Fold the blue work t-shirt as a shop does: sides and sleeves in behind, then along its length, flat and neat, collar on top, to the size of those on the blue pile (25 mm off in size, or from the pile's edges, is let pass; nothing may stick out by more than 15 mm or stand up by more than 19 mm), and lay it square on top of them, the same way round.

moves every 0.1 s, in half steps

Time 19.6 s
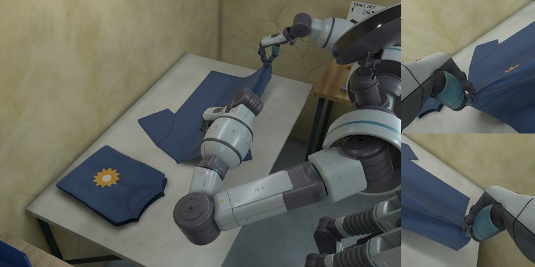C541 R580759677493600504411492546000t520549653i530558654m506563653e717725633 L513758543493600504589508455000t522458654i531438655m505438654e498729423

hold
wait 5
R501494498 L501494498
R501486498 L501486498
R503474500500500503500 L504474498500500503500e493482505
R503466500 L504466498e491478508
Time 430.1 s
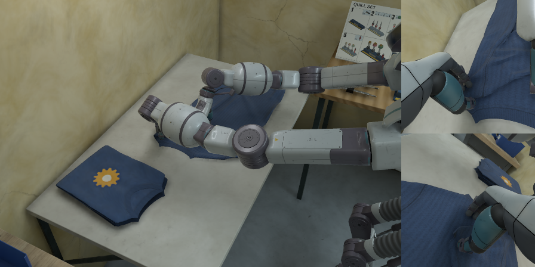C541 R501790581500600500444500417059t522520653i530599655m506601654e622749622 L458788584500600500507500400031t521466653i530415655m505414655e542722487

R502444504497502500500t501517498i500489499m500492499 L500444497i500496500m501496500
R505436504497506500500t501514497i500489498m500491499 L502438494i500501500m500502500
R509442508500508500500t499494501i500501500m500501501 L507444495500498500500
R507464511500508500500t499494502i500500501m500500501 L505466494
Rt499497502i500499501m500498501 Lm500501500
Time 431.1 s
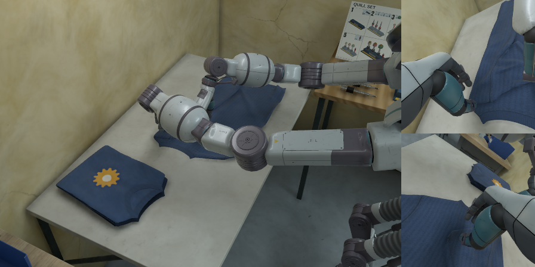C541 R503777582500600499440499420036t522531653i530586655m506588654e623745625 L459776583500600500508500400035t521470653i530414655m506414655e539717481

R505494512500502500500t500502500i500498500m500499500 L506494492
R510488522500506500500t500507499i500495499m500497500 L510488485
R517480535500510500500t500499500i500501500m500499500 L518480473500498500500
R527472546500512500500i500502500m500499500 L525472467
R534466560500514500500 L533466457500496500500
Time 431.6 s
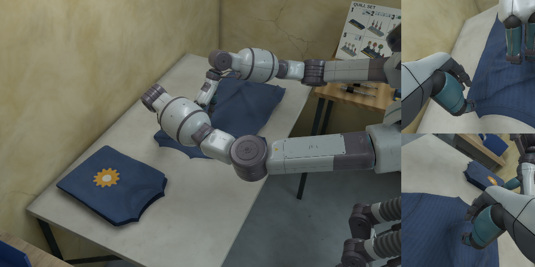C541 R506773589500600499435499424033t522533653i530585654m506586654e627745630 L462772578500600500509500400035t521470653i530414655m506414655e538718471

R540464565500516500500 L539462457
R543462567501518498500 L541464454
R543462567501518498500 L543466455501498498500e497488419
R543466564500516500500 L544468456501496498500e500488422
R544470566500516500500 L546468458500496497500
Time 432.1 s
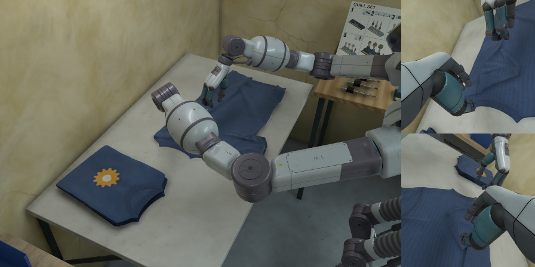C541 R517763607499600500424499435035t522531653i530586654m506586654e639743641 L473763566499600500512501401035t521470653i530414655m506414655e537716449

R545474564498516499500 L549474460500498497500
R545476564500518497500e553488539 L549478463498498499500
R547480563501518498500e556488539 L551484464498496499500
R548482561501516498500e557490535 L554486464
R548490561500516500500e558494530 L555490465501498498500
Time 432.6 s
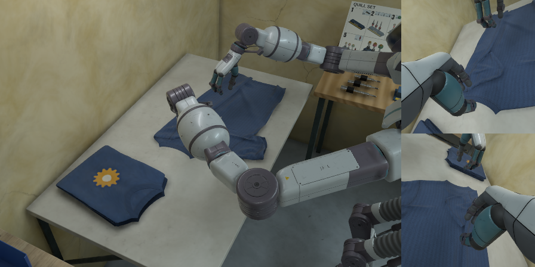C541 R529758623500600500415500447035t522531653i530586654m506586654e653741651 L486758557499600500515500401035t521470653i530414655m506414655e539715433

R548494561500518500500 L557494469501498498500
R548500561500520500500 L559500471500496497500
R551500561500520500500 L560500472500494497500
R555500559500522500500 L563500472500494500500e515492448
R557500556501522498500 L564500473500494500500
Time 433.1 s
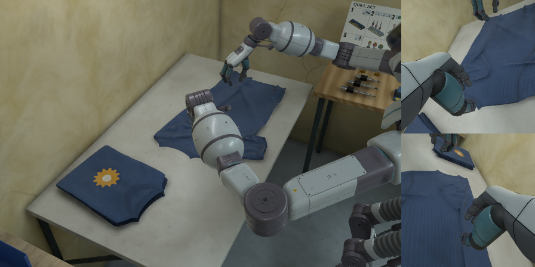C541 R542757638499600500407499463035t522531653i530586654m506586654e669740657 L501758550499600500519500402035t521470653i530414655m506414655e543715419

R559500555500522497500 L566502474498494499500
R560500553500522500500 L566504474500494497500
R563502553500522500500 L569506477500494497500
R566500552500520500500 L569506477501494498500
R568498549500520500500 L573504478500494500500e517494462
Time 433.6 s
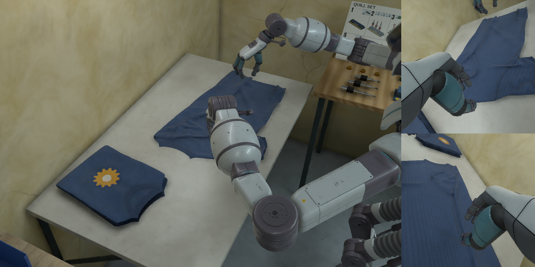C541 R557757651499600500402500481035t522531653i530586654m506586654e688738662 L518758544499600501524501403035t521470653i530414655m506414655e548715408

R569500548500522500500e582474517 L573508478498494499500e517494464
R571502546498522499500e584468515 L576510481498494499500e516498469
R572500548498522499500 L577514483500494497500e516502472
R574502546500522500500 L579518483500494500500
R572500545501520498500 L577518486500496500500
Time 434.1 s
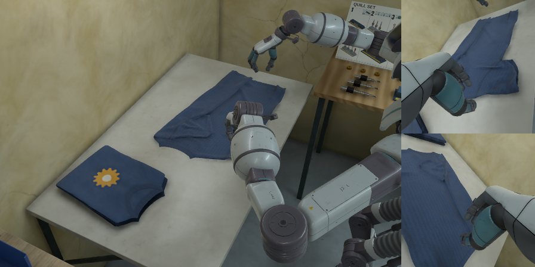C541 R575757662499600500400499500035t522531653i530586654m506586654e710730666 L538761539499600500530501405035t521470653i530414655m506414655e552715400

R564500538501518498500 L571518487498496499500
R555500531498514499500 L559516489500496497500
R539500522500512500500 L542514494
R527500515500508500500 L529512496500498500500
R512502507
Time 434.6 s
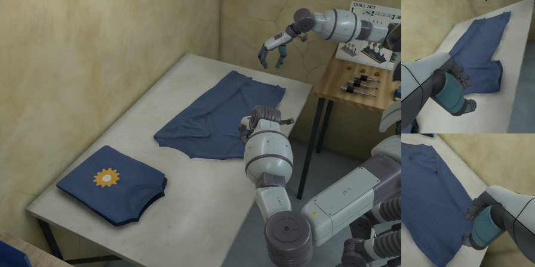C541 R586757669500600500401500510035t522531653i530586654m506586654e724722666 L550765537499600500532500405035t521470653i530414655m506414655e555717397

R505500504
hold
L500500500
hold
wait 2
L502498501
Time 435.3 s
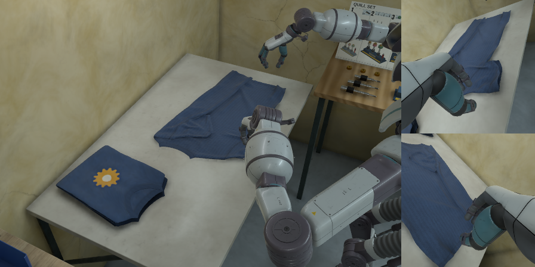C541 R587757669500600500401500510035t522531653i530586654m506586654e725721666 L550765537500600500532500405035t521470653i530414655m506414655e555717397

hold
hold
hold
R508504499 L505502504500498500500t500501500i500499500m500499500
R517508499 L512502510500496500500
R527516499 L520504517500494500500
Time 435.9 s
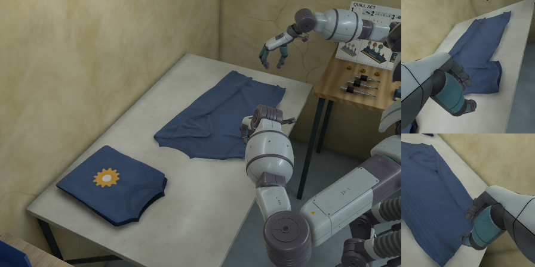C541 R588758669500600500401500510035t522531653i530586654m506586654e727720666 L551765537500600500534500406036t521470653i530413655m506414655e554718398

R533520499 L526506522500494500500e488508524
R539528497500498500500 L531512526500492500500
R544532495 L532516530500488500500
R542536496498498499500 L531522529500488500500
R539536497498498499500 L528524526500488500500
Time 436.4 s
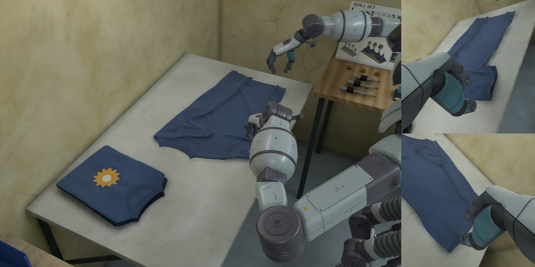C541 R598765668500600500400500509035t522531653i530586654m506586654e738711665 L558768544500600500541500409037t521471653i530413655m506414655e551723405

R533538499 L525528521500488500500
R528540498500498500500 L521530518500488500500
R520542498 L515532513500488500500
R515544497500498500500 L511534509500488500500
R508544499 L505536507500492500500
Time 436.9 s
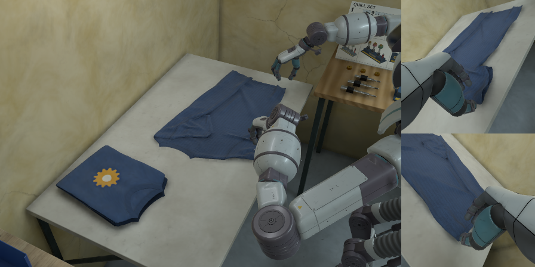C541 R604775667500600500400500508035t522531653i530586654m506586654e743705664 L563775548500600500551500414037t521471653i530413655m506414655e551730412

R503544500 L503540503499494502500e503516505
R500542500 L500538500
R500538500 L500536500
R500530500 L500530500
R500520500 L500522500
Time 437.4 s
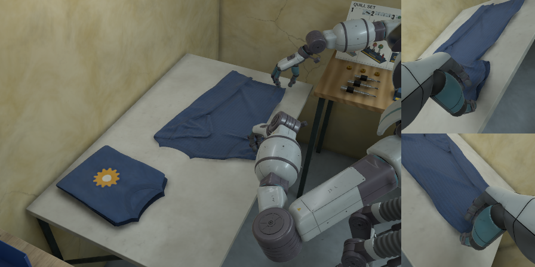C541 R605785667500600500400500508035t522531653i530586654m506586654e742709664 L563785548500600500553500415037t521471653i530413655m506414655e552734412

R500510500 L500512500
hold
hold
hold
R500504500 L500504500
R500514500 L500514500
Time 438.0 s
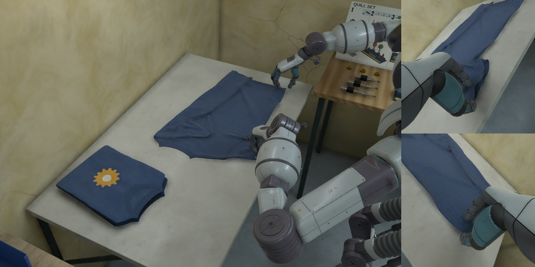C541 R605787667500600500400500508035t522531653i530586654m506586654e742709664 L563787548499600500553500415037t521471653i530413655m506414655e552735412

R500524500 L500524500
R500526500 L500526500
R500522500 L500520500
R500514500 L500514500
R500508500 L500508500
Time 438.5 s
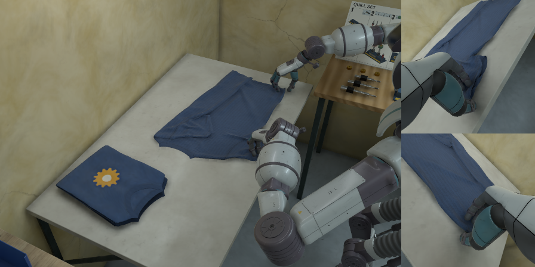C541 R604791667500600500400500508035t522531653i530586654m506586654e742712664 L563791548499600500553500415037t521471653i530413655m506414655e554738412

R500506500 L500508500
Lm500499500
Rm500500501 L500506500
Li499500500
hold
R502506501i500500501m500501501 Lm501499500
Li500499500
hold
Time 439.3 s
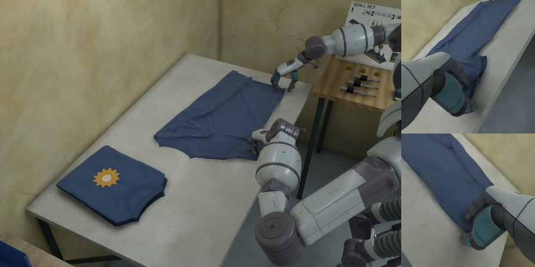C541 R605791667500600501400499507035t522530653i530585655m506585654e742712664 L563791548499600500553501415037t521471653i529414654m506413654e554738412

hold
Rt500501500i500496499m500499500 Lt501498499i500501500m500501500
Rt500504500i500493499m500495500 Lt501494500i500504500m499504500
Lt500495500
R500506500t500504500m500496500 Li500504500m500504500
Rt500503500i500496500m500496500 Lt500496500i500504500m500505500
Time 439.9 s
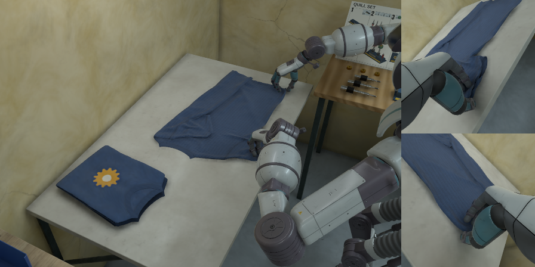C541 R604791667500600501400500507024t522535653i530579654m506580654e742712664 L563791549499600500553501415028t522466653i529417654m506417654e554738412

Rt500503500 Lt500496500i500504500
Rt499503500i500496500m500497501 Lt500496500i500504500m500504500
Rt499504500i500496500m500497501 Lt500496500i500504500m500505500
Rt500504500i500496500m500497501 Lt500495500i500504500
Rt500504500i500496500m500496500 Lt500495500i500504500m500505500
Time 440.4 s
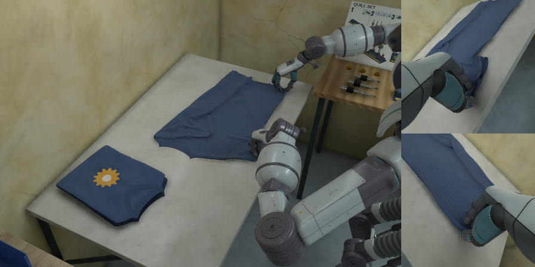C541 R604791667500600501400500508014t521540653i530573654m506574654e742712664 L563791548499600500553501415016t522460653i529423654m506424654e554738412

Rt500504500i500496500m500496500 Lt500495500i500504500m500505500
Rt500504500i500495500m500496500 Lt500495500i500504500m500505500
Rt500504500i500495500m500496501 Lt500495500i500505500m500505500
Rt500504500i500495500m500496501 Lt500494500i500505500m500505500
R502504501t500504500i500495500m500496500 Lt500494499i500505500m500505500
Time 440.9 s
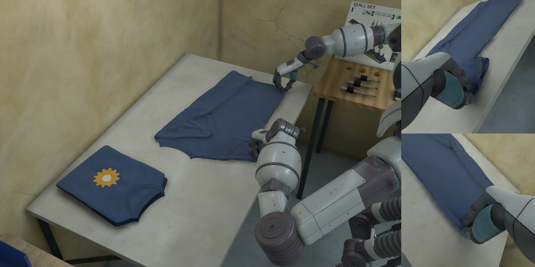C541 R604791667500600501400500508003t522544653i530568655m506568655e742712664 L563791548499600500553501415004t522454654i529429655m506431655e554738412

Rt500505500i500494500m500495500 Lt500494499i500505500m500505500
R500506500t499505500i500494499m500495500 Lt499494499i500505500m500505500
Rt499506500i500494499m500495500 L501506498i500502500m500506500
Rt500504499m500499500 Lt500497499i500503499m500502499
Rt500512496i500491497m500497498 Lt501489497i500508498m500504498
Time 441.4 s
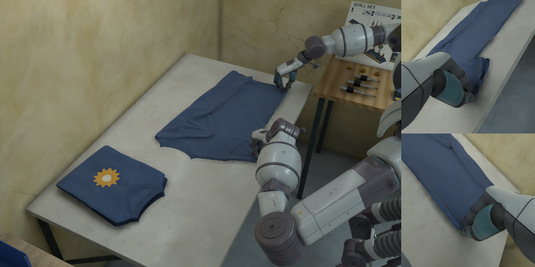C541 R604791667500600501400500508000t522545655i530564655m506564655e741712664 L563791548499600500553501415000t522454654i529431655m505435655e554738412

R502506501t501519494i499486495m500494497 Lt501482494i500513496m501506497
Rt502524492i499484494m500493497 Lt502478493i500515495m501508497
Lt502478492
hold
R500506500
L501504498
L501506498
L500506500
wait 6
R500504500 L500500500
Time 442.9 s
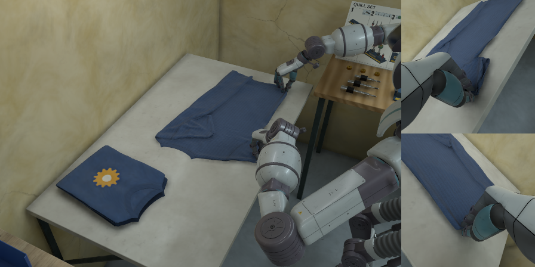C541 R605791667500600500400500508000t522545655i531563655m505562654e741712664 L563791548499600500553501415000t522453654i531433655m506437655e554738412

R500502503 L499494502
R500496503 L496484502498498499500
R499492504499502502500 L495474503
R499486504 L493464505501498498500
R499484504500504500500 L493460505501498498500
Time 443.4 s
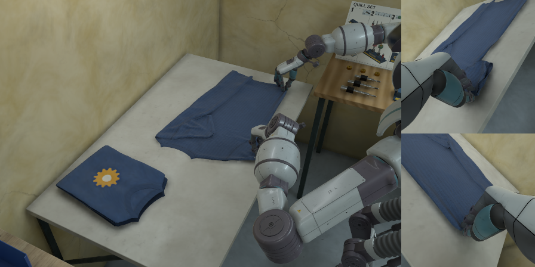C541 R604789668500600500400500508000t520547654i531561655m505562654e742711664 L562785549500600500554500416000t522453654i531433655m506437655e553736413

R498484506 L491460508498496499500
R498486506498504499500m501495498 L491462508498496499500
R496488507498504499500 L487462510498494499500
R496488507498506496500 L485462511498494499500e485480518
R495490506500506494500 L484462513498492499500e482480524
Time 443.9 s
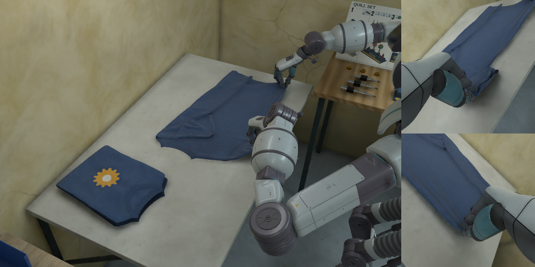C541 R604786670502600499401502513000t520547654i531561655m506561654e741711664 L559776551501600499558498418000t522453654i531433655m506437655e550732416

R495490506499506492500 L483462514498492499500e484482526
R496492505499506492500 L480464515497492497500e485486527
R496490507500508494500 L477462518498492499500e485484527
R495494506500508494500 L477466518498492499500
R495494506498506493500 L477466518497492500500
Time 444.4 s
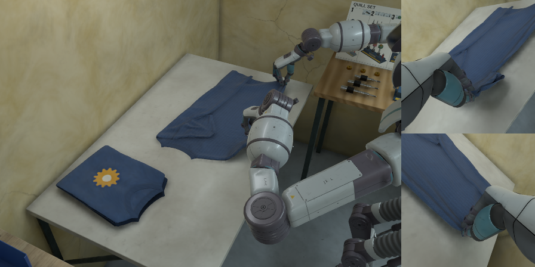C541 R603784671507600498402508518000t520547654i531561655m506561654e738715664 L554767555503600498563496423000t522453654i531433655m506437655e546728422

R494492508498506493500 L475468518497492500500
R495492509501506493500 L473470519498492499500
R494494508501506493500 L475474521498492499500
R494494508500506494500 L475476518498492499500
R494496508498506493500 L476480519497492497500
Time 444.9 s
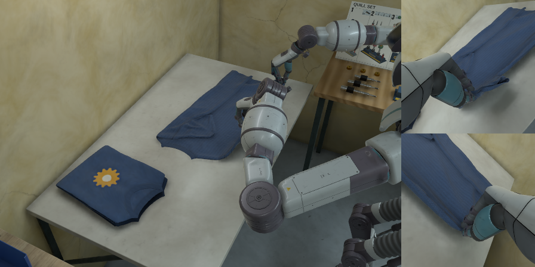C541 R601782673513599496404513523000t520547654i531561655m506561654e734719665 L548760560504600496569494427000t522453654i531433655m506437655e543726429

R492496506498506493500 L470480520497490497500
R492494506498506493500 L469482521497490497500e488484529
R492494509500506494500 L469484521497492497500
R492494509500506494500 L469484521497492497500
R492496506500506494500 L468484523498492499500
